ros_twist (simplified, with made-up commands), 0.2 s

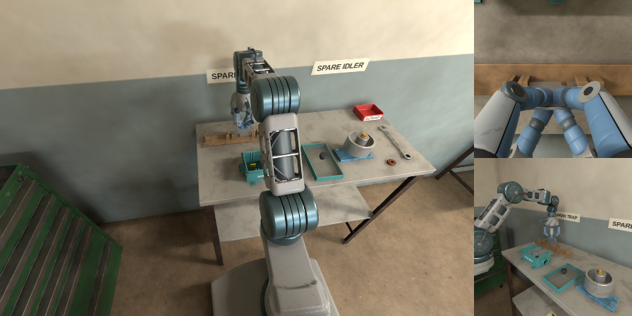R 692 -14 84, 0 0 -100, 73 68 0, 4, tips 0 -11 156, 11 0 157, 0 12 157, -12 0 156. Base. Camera 17 148 650, 65 -13 -75, -20 -98 0

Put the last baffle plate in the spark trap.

twist: {linear: {x: -0.004, y: 0.001, z: 0.141}, angular: {x: 0.00, y: 0.00, z: 0.00}}
gripper: {position: 0.000}
thumb: {thumb_x: 0.000, thumb_y: -0.003, thumb_z: 0.005}
index: {index_x: 0.000, index_y: 0.000, index_z: 0.000}
middle: {middle_x: 0.000, middle_y: 0.000, middle_z: 0.000}
ring: {ring_x: 0.000, ring_y: 0.000, ring_z: 0.000}
cmd_vel: {linear: {x: 0.000, y: 0.000}, angular: {z: 0.00}}
